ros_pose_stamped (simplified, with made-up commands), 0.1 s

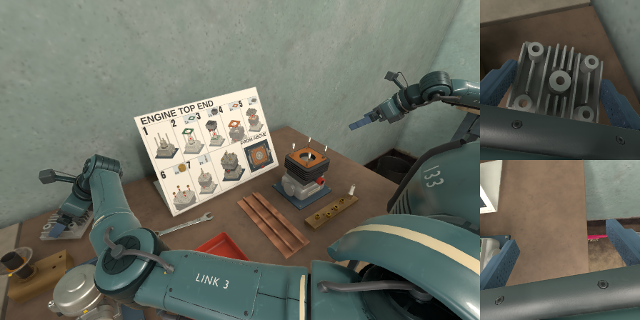R 432 -328 184, 70 13 -71, 18 -98 -1, 107. L 659 571 68, 35 61 -71, 87 -50 0, 101. Base. Camera 70 389 525, 69 -43 -58, -54 -84 -2
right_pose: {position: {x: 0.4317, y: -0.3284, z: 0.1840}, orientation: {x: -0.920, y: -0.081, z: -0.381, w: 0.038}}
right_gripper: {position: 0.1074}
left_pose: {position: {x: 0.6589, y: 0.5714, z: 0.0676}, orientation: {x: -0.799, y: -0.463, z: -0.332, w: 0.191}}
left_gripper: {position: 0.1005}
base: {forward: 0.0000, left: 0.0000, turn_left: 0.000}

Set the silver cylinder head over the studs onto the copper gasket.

right_pose: {position: {x: 0.4314, y: -0.3286, z: 0.1840}, orientation: {x: -0.920, y: -0.081, z: -0.381, w: 0.038}}
left_pose: {position: {x: 0.6584, y: 0.5705, z: 0.1206}, orientation: {x: -0.803, y: -0.456, z: -0.334, w: 0.188}}
left_gripper: {position: 0.0907}
